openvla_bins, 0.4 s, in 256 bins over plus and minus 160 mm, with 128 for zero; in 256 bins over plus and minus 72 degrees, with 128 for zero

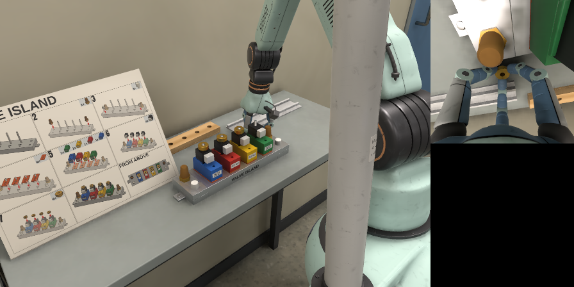R 116 -30 1100, -5 82 56, -100 -7 1, 21, tips 0 -18 146, 16 9 146, -16 9 146. Base. Camera 586, -3 -84 -54

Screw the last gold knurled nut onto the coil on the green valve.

128 126 127 128 128 128 10 128 129 127 128 128 128 129 128 127 128 128 128
